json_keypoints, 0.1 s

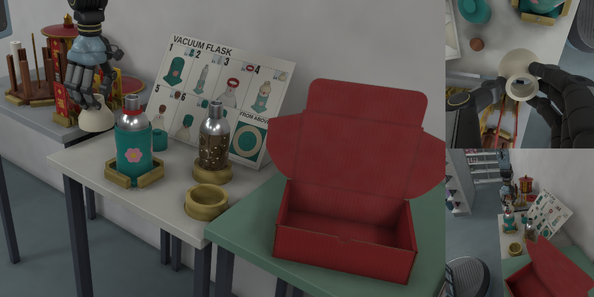R 696 70 121, 0 0 -100, -96 27 0, 46, tips 0 -32 175, 30 22 177, 0 38 179, -30 22 177. Camera -378 -563 622, 86 21 -47, 27 -96 6
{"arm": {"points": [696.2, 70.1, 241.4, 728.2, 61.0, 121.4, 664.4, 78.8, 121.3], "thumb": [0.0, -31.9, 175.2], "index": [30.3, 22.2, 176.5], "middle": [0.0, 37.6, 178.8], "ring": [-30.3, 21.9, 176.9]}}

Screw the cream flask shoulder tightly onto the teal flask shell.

{"arm": {"points": [692.7, 63.4, 295.7, 717.1, 56.5, 175.6, 667.4, 70.4, 175.8], "thumb": [0.0, -8.9, 167.2], "index": [30.3, 14.5, 173.8], "middle": [0.0, 15.6, 173.8], "ring": [-30.3, 14.5, 173.8]}}
